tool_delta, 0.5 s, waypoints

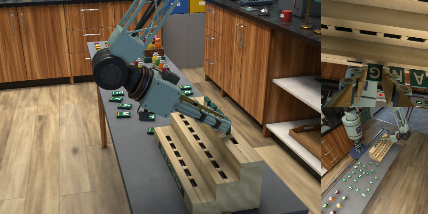R 151 466 997, 83 52 20, -23 0 97, 35. Camera 642, -1 39 92, 100 2 0

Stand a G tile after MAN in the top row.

R501500499500500500515
